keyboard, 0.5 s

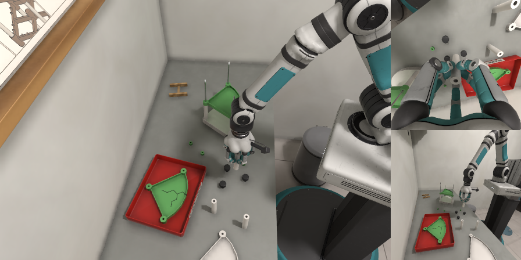R 111 911 620, -1 100 0, -100 -1 -2, 15, tips 0 -15 146, 14 -4 145, 8 13 146, -9 13 146, -14 -5 145. Base. Camera 1110, -4 77 64, 100 5 0

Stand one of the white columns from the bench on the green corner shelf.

> r94 w100 x14 thumb 0 1 -1 index -1 0 -1 middle -1 -1 0 little 1 0 -1
